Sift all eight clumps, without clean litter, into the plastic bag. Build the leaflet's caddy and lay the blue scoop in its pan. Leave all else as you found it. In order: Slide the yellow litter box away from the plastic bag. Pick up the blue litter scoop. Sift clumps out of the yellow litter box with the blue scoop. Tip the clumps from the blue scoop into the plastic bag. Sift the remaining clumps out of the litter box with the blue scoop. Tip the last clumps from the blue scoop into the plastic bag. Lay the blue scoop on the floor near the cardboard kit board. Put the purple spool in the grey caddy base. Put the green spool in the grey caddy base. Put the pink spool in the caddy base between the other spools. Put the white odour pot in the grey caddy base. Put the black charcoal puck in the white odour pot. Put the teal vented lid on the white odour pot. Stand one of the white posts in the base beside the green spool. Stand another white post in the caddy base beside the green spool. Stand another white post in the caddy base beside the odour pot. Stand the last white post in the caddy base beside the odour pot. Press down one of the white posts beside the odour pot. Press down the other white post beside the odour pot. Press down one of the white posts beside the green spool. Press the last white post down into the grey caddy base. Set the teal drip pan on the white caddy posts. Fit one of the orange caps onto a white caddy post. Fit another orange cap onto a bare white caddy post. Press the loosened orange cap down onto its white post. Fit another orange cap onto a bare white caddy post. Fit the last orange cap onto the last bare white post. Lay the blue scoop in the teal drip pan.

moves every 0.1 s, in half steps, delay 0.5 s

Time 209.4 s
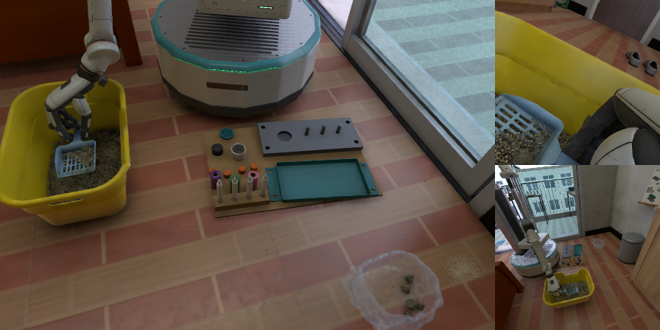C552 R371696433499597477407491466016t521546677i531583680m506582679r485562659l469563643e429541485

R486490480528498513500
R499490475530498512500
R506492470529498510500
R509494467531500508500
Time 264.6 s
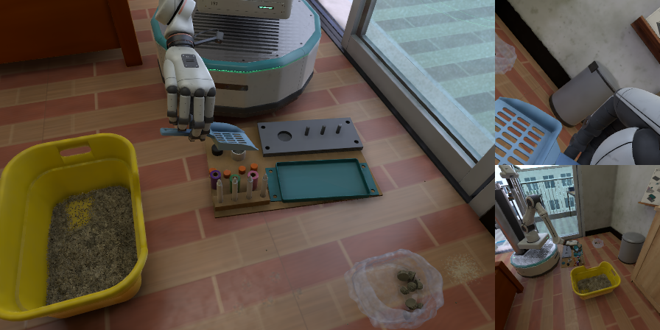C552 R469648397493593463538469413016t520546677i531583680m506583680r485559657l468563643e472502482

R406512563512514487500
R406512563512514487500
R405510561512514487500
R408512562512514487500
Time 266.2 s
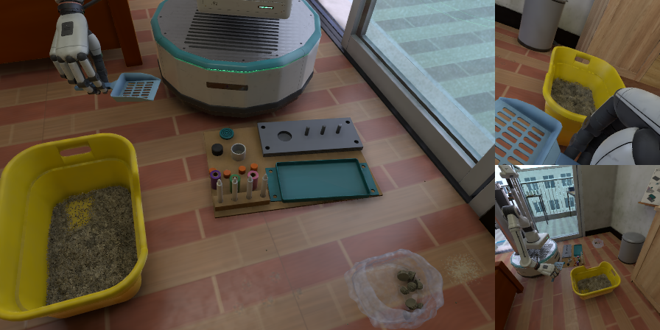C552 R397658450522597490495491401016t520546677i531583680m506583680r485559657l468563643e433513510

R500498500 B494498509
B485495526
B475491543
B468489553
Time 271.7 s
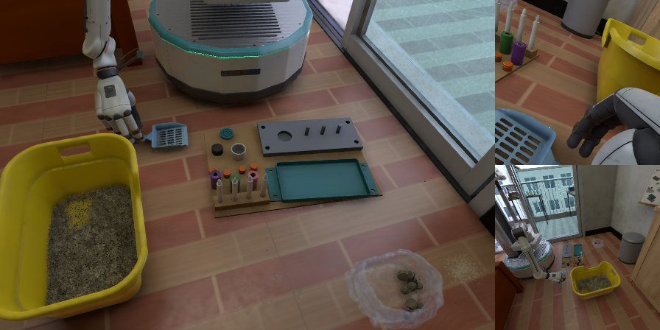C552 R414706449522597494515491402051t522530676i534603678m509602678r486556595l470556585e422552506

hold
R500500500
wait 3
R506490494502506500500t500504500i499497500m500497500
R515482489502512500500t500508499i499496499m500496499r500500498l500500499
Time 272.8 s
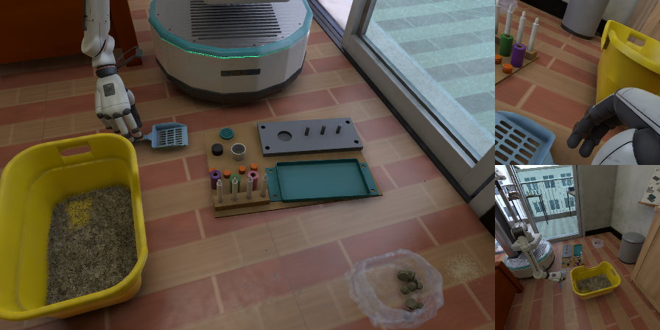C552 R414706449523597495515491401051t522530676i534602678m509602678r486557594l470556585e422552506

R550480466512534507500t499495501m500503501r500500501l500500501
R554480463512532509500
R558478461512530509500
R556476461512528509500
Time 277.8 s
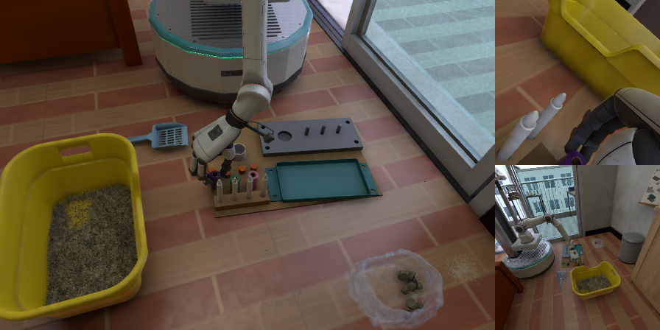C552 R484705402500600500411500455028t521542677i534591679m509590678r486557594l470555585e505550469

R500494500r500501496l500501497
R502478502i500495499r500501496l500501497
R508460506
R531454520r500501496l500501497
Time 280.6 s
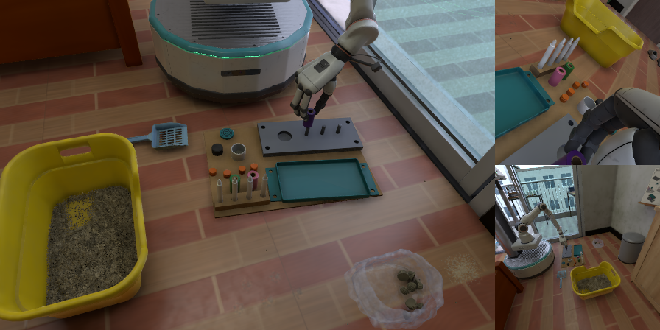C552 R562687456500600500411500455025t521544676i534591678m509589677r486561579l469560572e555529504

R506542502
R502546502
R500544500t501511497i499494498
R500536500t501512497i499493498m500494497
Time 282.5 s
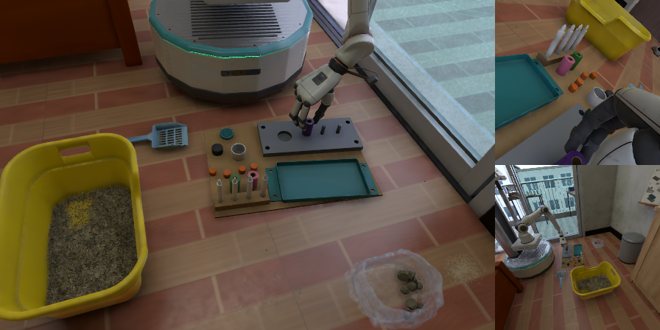C552 R562696455501600500411500455031t521540677i534594678m509591678r485561579l469560572e557535502

R423508434488532499500r500500503l500501504
R425506434488532499500r500500503l501500503
R425508434488532499500r500499502
R425508432488532497500r500499502
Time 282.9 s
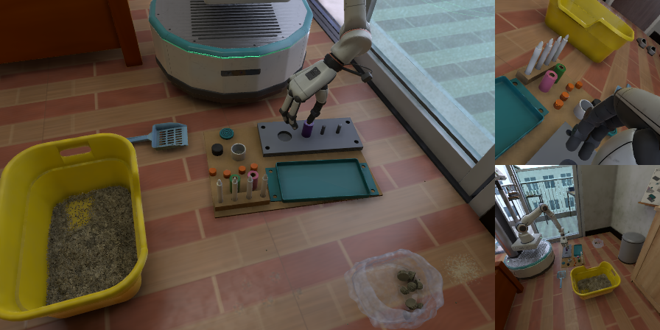C552 R550690444501600494404500472041t521535676i534598678m509598678r486558588l469555579e548534494

R427508434488532497500
R425506434488532499500
R425508434488532499500
R427508434488532497500
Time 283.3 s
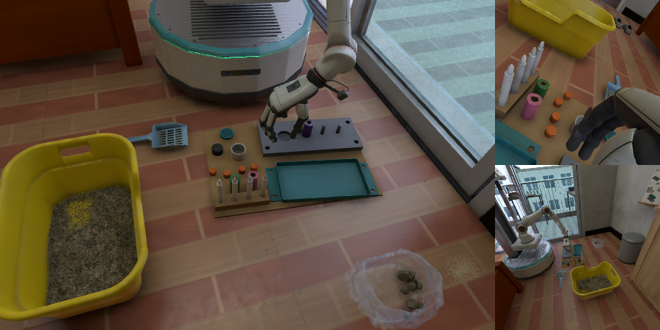C552 R536692431501599487400500493042t521535676i534598678m509598678r486558592l469556584e541537487

R431508439488530497500
R439506445490526500500
R452504456492520500500
R469502472494512500500
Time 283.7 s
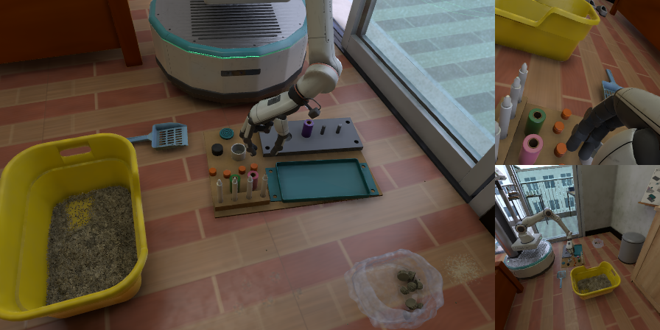C552 R519694416499598480401502517042t521535676i534598678m509598678r486557594l470555584e531543479

R485498487496506500500
R496498496
hold
hold
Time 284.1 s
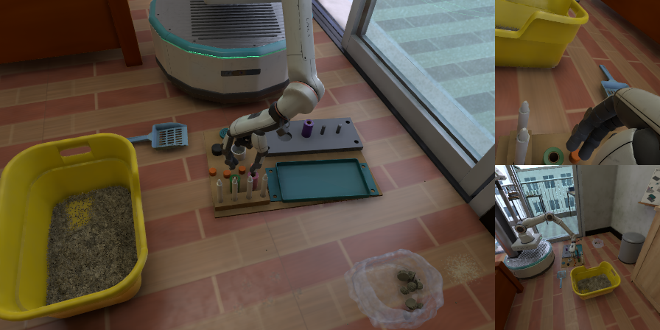C552 R504695403495596473408506539042t521535676i534598678m509598678r486557594l470555584e521552472

R502510500t500499500i500501500m500501500
R502522500
R502534502
R502536500
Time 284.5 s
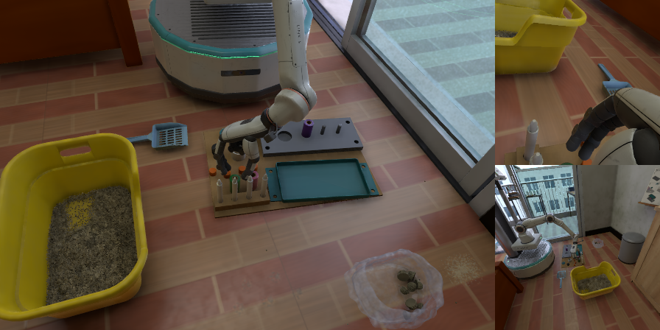C552 R499696399494596471411507544042t521535676i534598678m509598678r486557594l470555584e518554471

R500532502
R500522500
R500510500
hold
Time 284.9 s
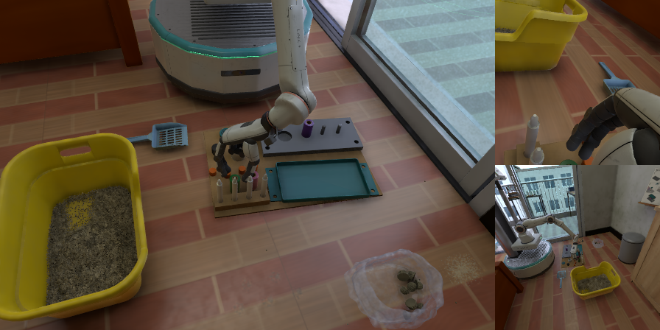C552 R500699399493596472411507544043t521534676i534599678m509599678r486557594l470555584e518557471

R500498500
hold
Rt501503500i500498500m500498500
Rt501508500i500492500m500492500
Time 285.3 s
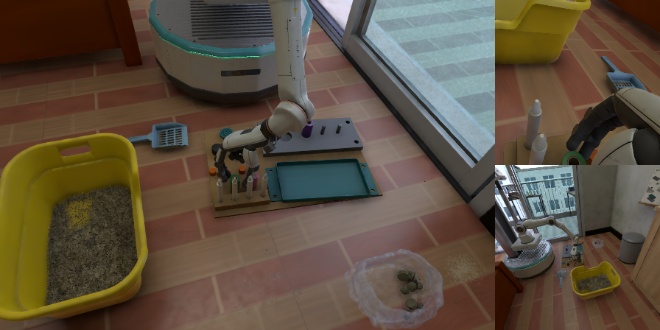C552 R500706399493596471411507544043t521534676i534599678m509599678r486557594l470555584e519564470

Rt500501500i500499500m501500500
Rt500506499i500498499m500498499r500500498l500500499
Rt500502500i500497500m500497500r500501500l501500500
Ri500496500m500496500r500501500
Rt500502501m500496501r500500501l500500501
Rt500504500i500501500m500496500
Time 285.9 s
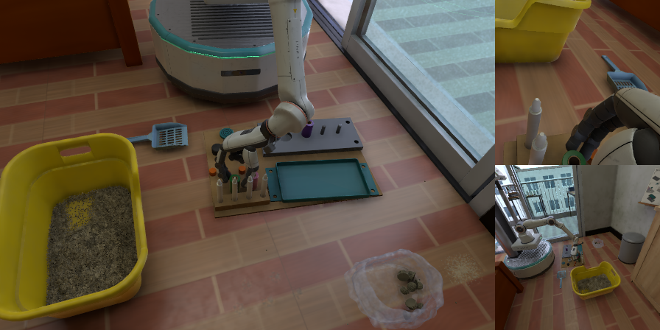C552 R500706399493596471411507544033t522539677i534594678m509594678r486557594l470555584e519564470

Rt500504499i500498500m500498500r500500499l500500499
Rt501509497i499494499m500497498r500500496l501501496
Rt501513496i499492498m500495497
Rr500500496l501501496
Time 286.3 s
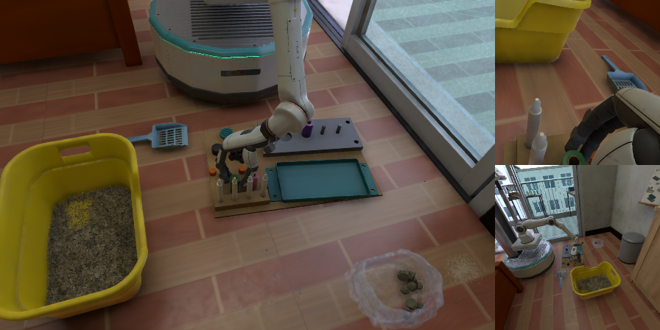C552 R500706399493596471411507544030t521541676i534592678m509592678r486558594l470555584e519564470

Rt500509498i499494499m500496499r500500496l501501496
Rr500500496
R500496500r500501496l500501497
R500478500r500501496l500501497
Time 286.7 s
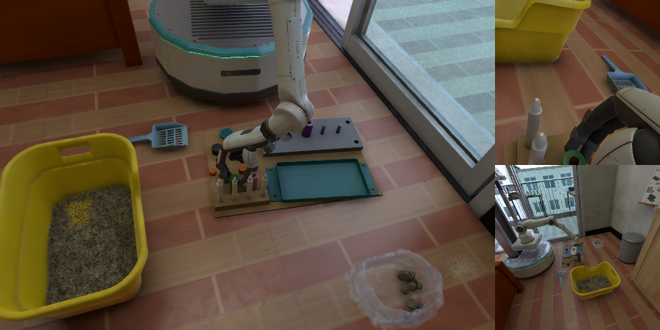C552 R500706399493596471411507544027t522543676i534592678m509590678r486557591l470556582e519564470

R500456500
R508430504500496500500t501510498r500501496l500501497
R519416513500492500500l500501497
R541420528500484500500r499501497
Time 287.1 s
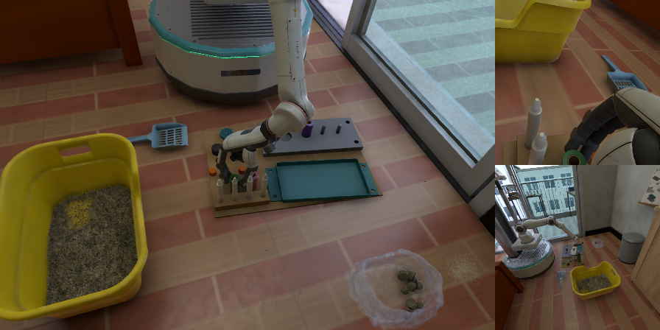C552 R500706399493596471411507544026t521543676i534591678m509590677r486557587l470557578e519564470

R562440543500476500500t501511497i499493498m500495498r499502498
R578466554500470502500t502513497m499494498
R585486560502466502500i499492498r500502499
R587500562502464500500
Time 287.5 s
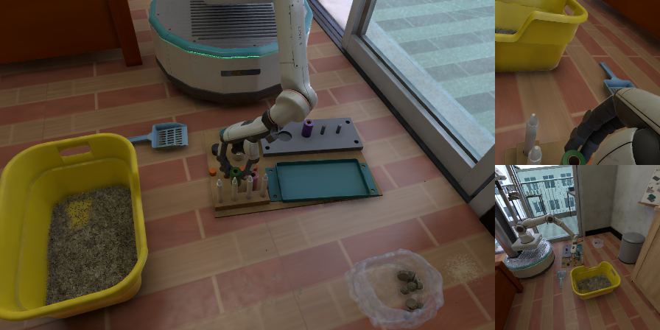C552 R501695399494595471410507542026t521543676i534591678m509590678r486558582l469559574e519555471

R587502560500464498500t501513496
R585502558500464500500
R585502558502464500500
R587502558502464498500
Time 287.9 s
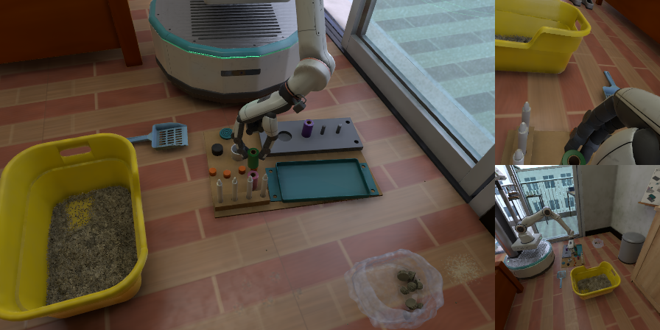C552 R516684409499595470403507524026t521543676i534591678m509590677r486560580l469559573e525538478

R585502558500464498500
R587502560500464498500
R587500558502464498500
R586500554502464498500
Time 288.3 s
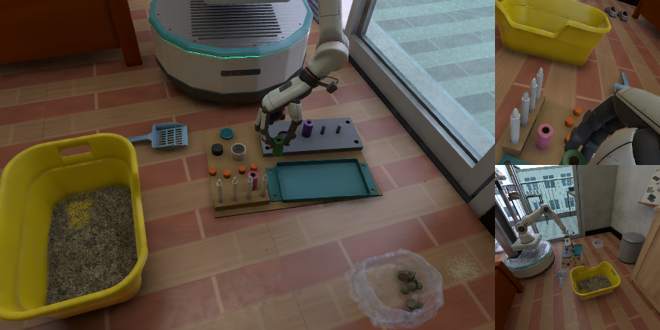C552 R538685424508595471400506493025t521544676i534591678m508589677r486561580l469559572e539531489

R587502556500464498500
R587502558500464498500
R587502558500464498500
R584502552502466498500
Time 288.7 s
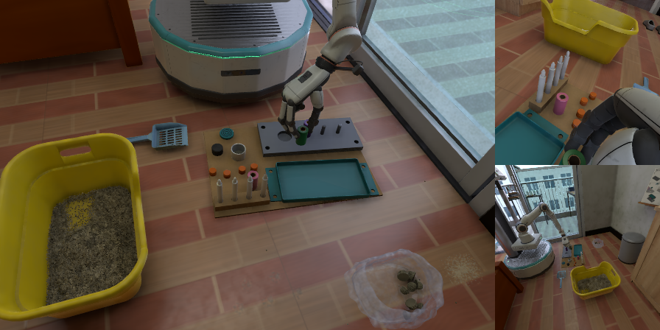C552 R555686435515595474405506470025t521544676i534591679m508589677r486561580l469559572e547529496

R576502550502468498500
R558500537500474498500
R539500526500484498500
R519498513502492498500
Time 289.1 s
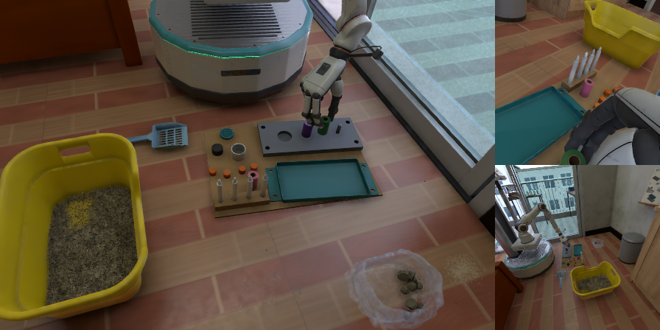C552 R575686448521595479417506445025t521544676i534591679m508589677r486561580l469559572e556528506

Ri499491497
hold
hold
hold
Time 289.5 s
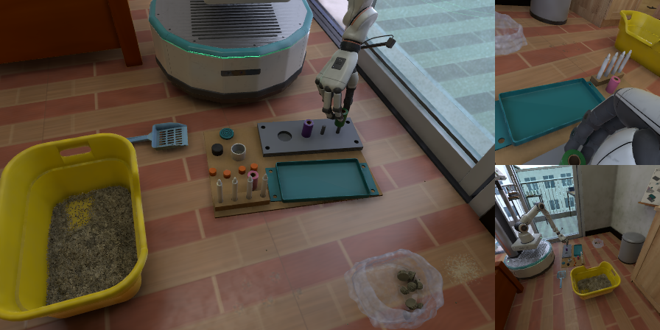C552 R590687458525596484430506429025t521544676i534591679m508589677r486561580l469559572e562529514

R498514502t501508498i498494498m501498499
R498530504
R498542504t501509498i498493498
R500544500t502510498m500497499
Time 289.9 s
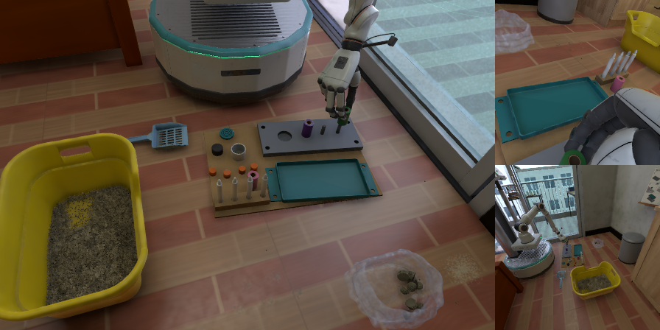C552 R591687459526596485432507427025t521544676i534591678m508589677r486561580l469559572e562528515

R500542500
R500530500t502511497i499492498
R500516502t502513497i499491498m500496499
hold
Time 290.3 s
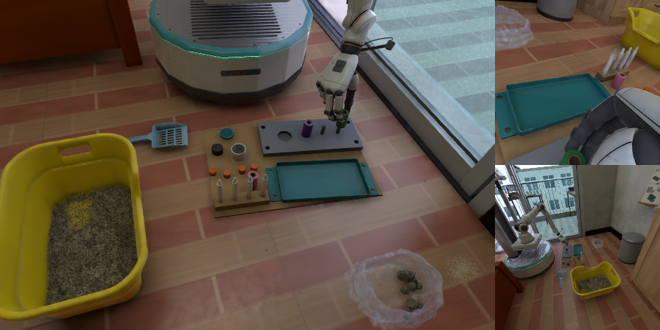C552 R591692460526596486432507427026t521543676i534591678m509589677r486561580l469559572e563531515

R500498500
hold
Rt501510498i499493498m500497499
Rt500503499i500498499m500499499
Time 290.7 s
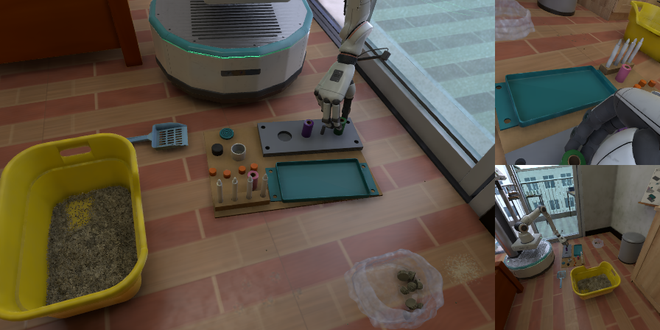C552 R591700460526596485432507427026t521544676i534591678m509589677r486561580l469559572e566540513

Rt500499500i500501500m500501500
Rt500499500i500502500m500502500
Rt500499500i500502500m500502500
Rt500498500i500503500m500503500
Rt500494500i500505500m500506500r500499502l500499502
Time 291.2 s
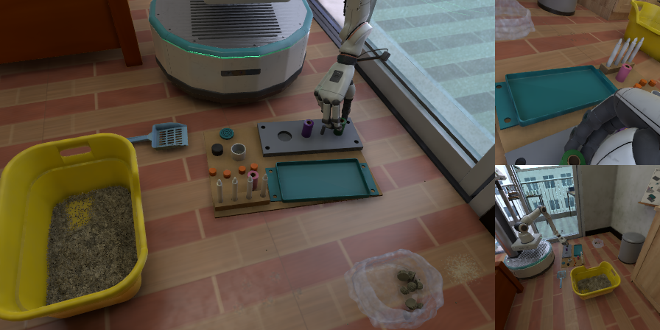C552 R591700460526596485432507427026t521544676i534591678m509589677r486561580l469559572e566540513

Rt500494500m500506501r500496504
Rr500497509l501497507
Ri499501500r500500506l501499504
Rm500501500r500500505l501497505
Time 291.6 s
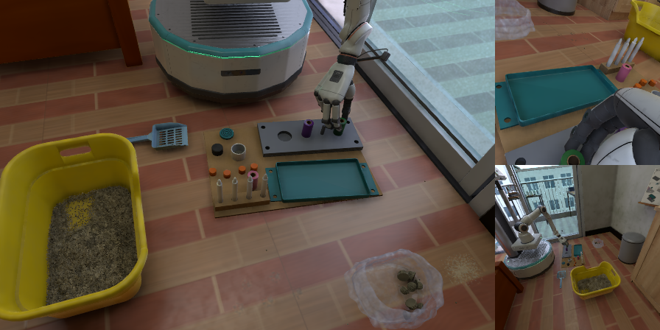C552 R591700460526596485432507427029t521542677i534593678m509591677r486561580l469559572e566540513

Rr500500503l501498504
R500496500l501498504
R500480500r500500503
R496460498r500500503l500501502
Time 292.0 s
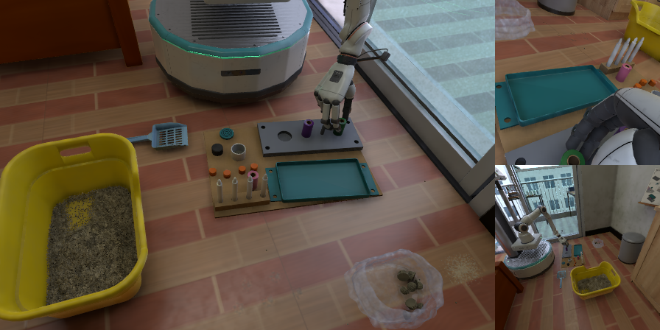C552 R591700460526596485432507427041t521536677i534598678m509597678r486557584l469557575e566540513

R484444489500502502500r500500503
R465444476502506504500l500501502
R444466457504512504500
R429494445506516506500
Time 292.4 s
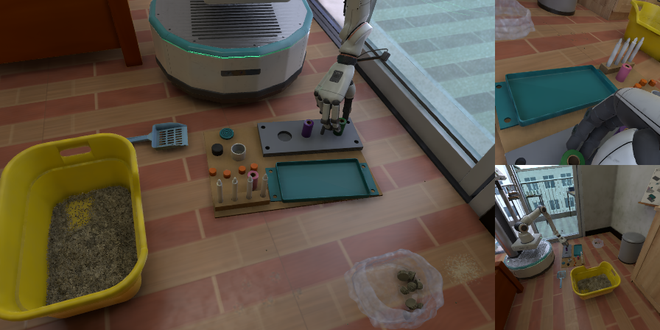C552 R591700460526596486432507427042t521535676i533598678m509598678r486557590l470554582e566538513

R419506440508516506500
R419506438508516506500
R419506438506516506500
R421506440506516508500
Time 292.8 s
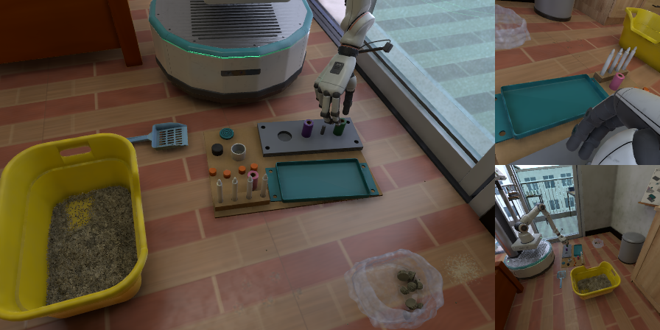C552 R587690457524596485430507429042t521535676i533598678m509598678r486557593l470555584e562530513

R419506440506516508500
R419506438506516508500
R419506438506518508500
R419506438504518508500
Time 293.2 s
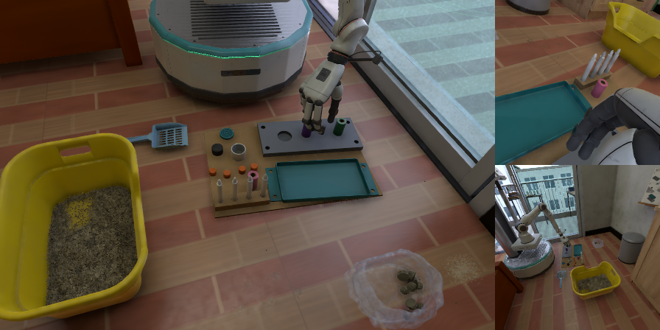C552 R570690445519598488422508438042t521535676i533598678m509598678r486557594l470555585e553530502

R419506438504516508500
R421506440506516506500
R423506440506516506500
R423506440504516508500
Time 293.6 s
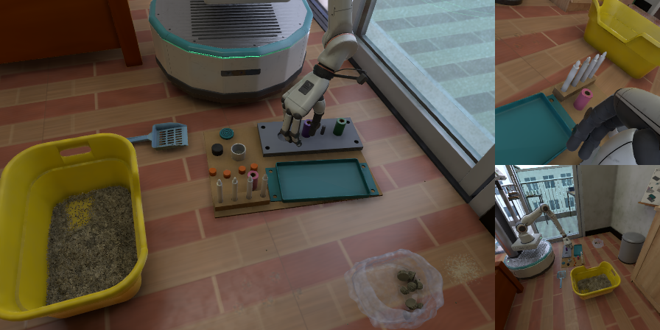C552 R550692430512599492414506449042t521535676i533598678m509598678r486557594l470555585e542533489

R427506442504514508500
R430506447504514506500
R450504460504510506500
R467500474502506504500
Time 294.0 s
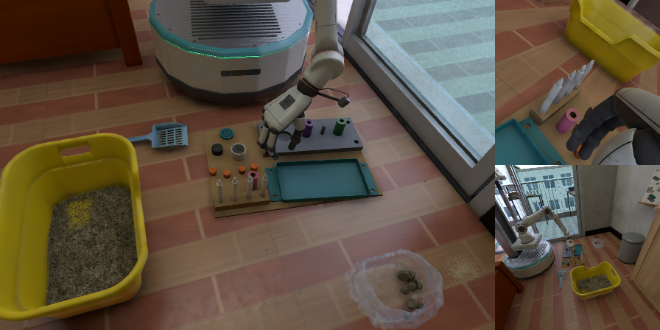C552 R532694416506600496408504461042t521535676i533598678m509598678r486557594l470555585e532539481

R483498487
hold
hold
hold
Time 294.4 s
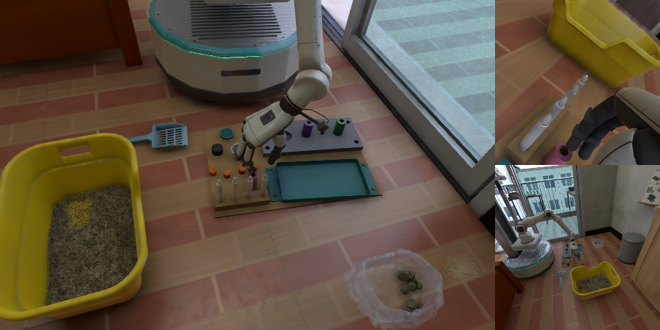C552 R516696405502600500404502471042t521535676i533598678m509598678r486557594l470555585e524547475

R502518500t500498500i500501500m500501500
R504538498
R502546500
R502538500
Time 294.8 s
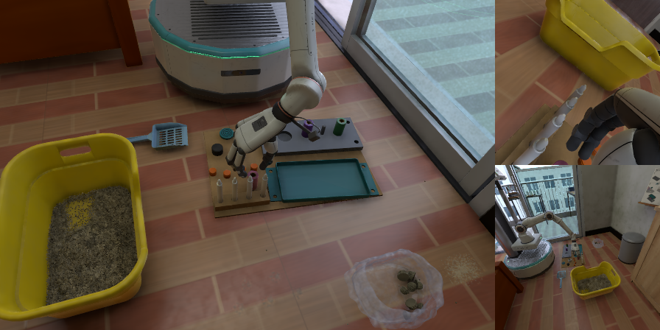C552 R513696402500600501404501472042t521535676i533598678m509598678r486557594l470555585e523548474

R500522502
R500506500
hold
hold
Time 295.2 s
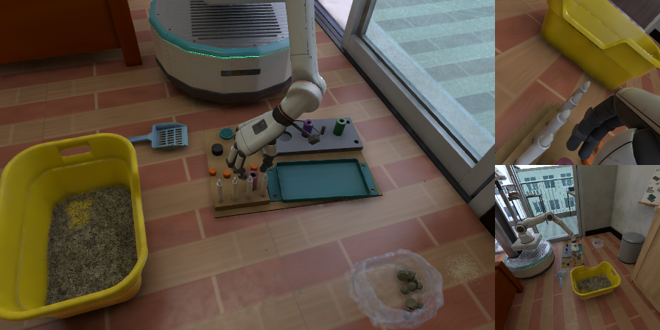C552 R513701402500600501404500472044t521534676i533599678m509599678r486557594l470555585e524554473

Rt501503500i500497500m500497500
Rt501509500i500491500m500491500
Rt501502500i500499500m500499500
Rt500506499i500497499m500497499r500500498l501500498
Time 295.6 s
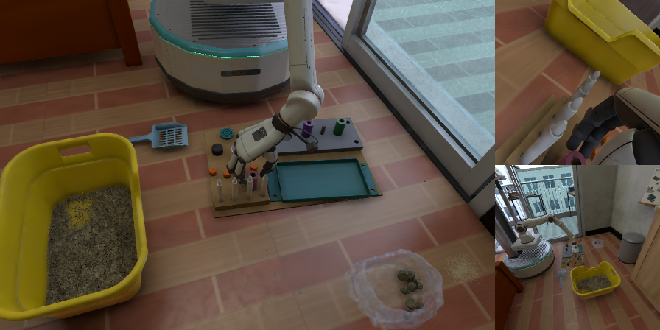C552 R513705402500600501404500472045t521533676i533599678m509599678r486557594l470555585e524557473

Rt500502500i500496500m500496500r499500500l501500500
Ri500495500m500495500
Rt500502500i500496500m500496500r500500501l500500501
Rt500501500i500499500m500499500
Rt500505499i500497499m500498499r500500498l500500498
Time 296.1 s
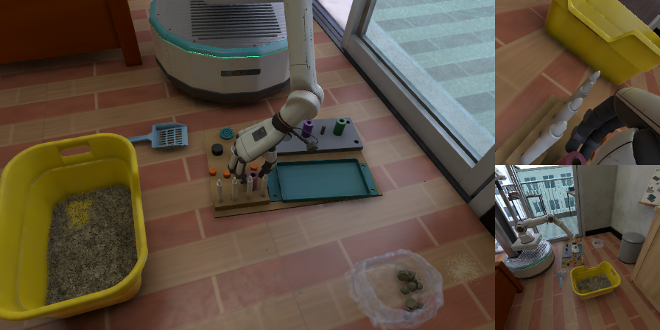C552 R513705402500600500404500472035t522539677i533595678m509594678r486557594l470555585e524557473

Rt500508498i500496499m500497499r500500496l501500496
Rr500500496l501501496
Rt501508498i499496499m500497499r500500496l501501496
Rt501508498m500496498r500500496l501501496
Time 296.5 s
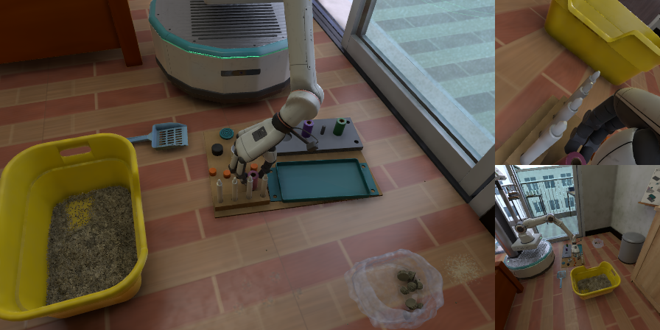C552 R513705402500600500404500472029t522541677i534591678m509590678r486557594l470555585e524557473

Rt501509498i499494498m500495498r500501496
R500496500r500501496l500501497
R504482504i499494499r500501496l500501497
R512466511500496500500
R535460528500486500500i499495499r499501496l500501497
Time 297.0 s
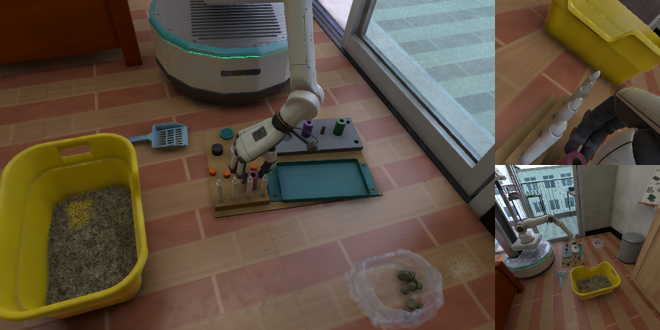C552 R513705402500600500404500472026t522543676i534590678m509589678r486557589l470556580e524557473

R558466551500478500500t501510498
R569468563500472500500t501511497i499494498r499502498l500501498
R573468566500470500500t501513497i499493498m500495498r500502498l500501499
R575468566500470500500m500494498
